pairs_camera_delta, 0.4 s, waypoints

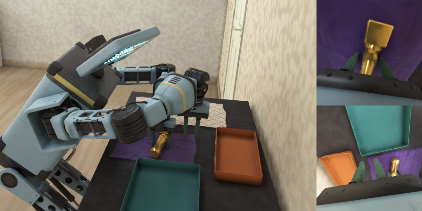R 119 100 1414, -6 91 40, -99 -10 8, 28. L 10 164 1670, -6 92 39, 96 16 -22, 58. Base. Camera 827, 5 -92 -39

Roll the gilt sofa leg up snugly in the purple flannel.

R: position x=+8 y=+25 z=+44 | L: position x=+22 y=-40 z=-6 rotation rx=-0.2 ry=-0.7 rz=-0.2 grip=-30 | base forward=+0 left=+0 turn_left=+0.0
